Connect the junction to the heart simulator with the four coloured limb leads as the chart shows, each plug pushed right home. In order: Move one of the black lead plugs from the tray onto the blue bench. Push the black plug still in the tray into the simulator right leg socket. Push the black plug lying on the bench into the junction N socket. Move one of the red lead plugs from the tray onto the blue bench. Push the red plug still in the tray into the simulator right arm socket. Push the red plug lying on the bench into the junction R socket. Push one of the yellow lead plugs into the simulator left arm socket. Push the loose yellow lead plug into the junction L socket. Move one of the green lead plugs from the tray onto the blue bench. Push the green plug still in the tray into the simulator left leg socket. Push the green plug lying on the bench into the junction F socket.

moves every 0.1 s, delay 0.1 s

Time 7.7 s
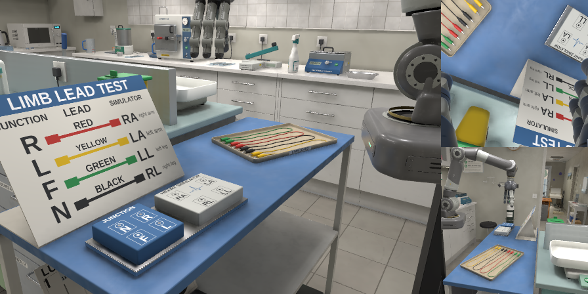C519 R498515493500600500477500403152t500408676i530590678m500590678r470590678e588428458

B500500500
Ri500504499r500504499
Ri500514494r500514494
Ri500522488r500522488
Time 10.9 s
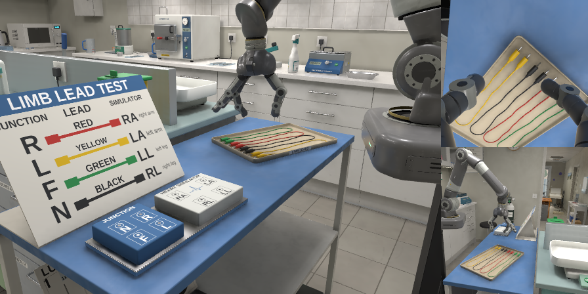C519 R529563519509600496407509536071t500450676i530623658m500544677r470623658e580432468

R508518507500514499500t500504500i500501499m500497500r500501499
R505517505500510500500t500500499m500505500
R504516503500506500500i500505496m500504500r500505496
R502512501500503500500t500499499
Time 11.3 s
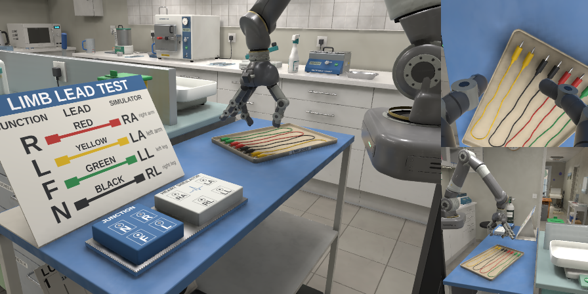C519 R533571521509599494416511554066t500453675i530621660m500543676r470621660e576434472

R500509500i500503497r500503497
R500505500
hold
hold
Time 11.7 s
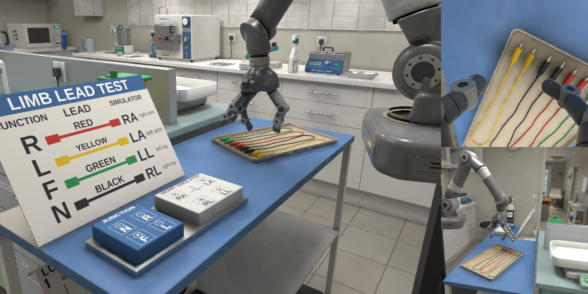C519 R533574521509599494417511555070t500453674i530625657m500545676r470625657e574436474

hold
R499501501500496500500
R499503503500490501500
R498505506500483501500
R498507508500476501500
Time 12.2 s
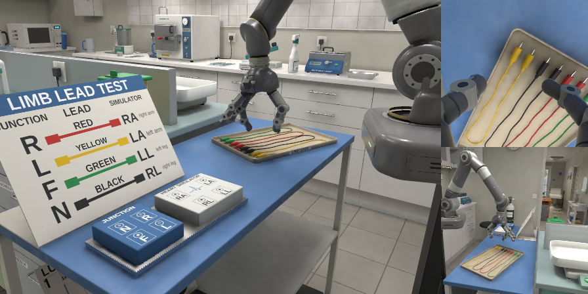C519 R532575522509599495413510549070t500452674i530625657m500545676r470625657e574436475

R497509510500468502500
R496510512500462503500
R496510513500461503500
R496511513500462503500
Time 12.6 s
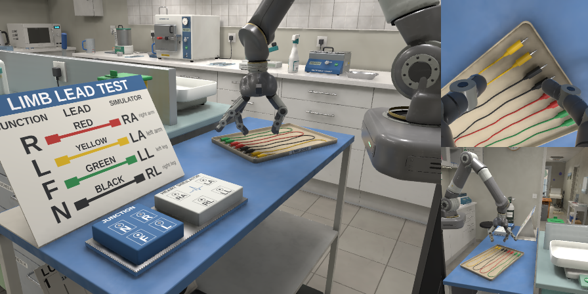C519 R531578526508600498400508504070t500452674i530625657m500545676r470625657e573438479

R496509511501466503500
R497507508501472502500
R499505505500481501500
R499504504500488501500
